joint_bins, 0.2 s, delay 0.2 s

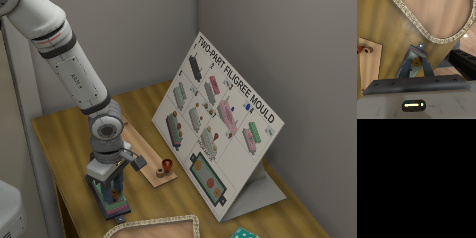R joints 47 22 138 0 20 -138, 295 -255 66, 0 0 -100, -100 0 0, 31. Torso joints 475. Base. Camera -438 -882 1093, 65 40 -65, 52 -86 0

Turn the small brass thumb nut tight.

128 128 128 127 128 124 71 128 128 128 128
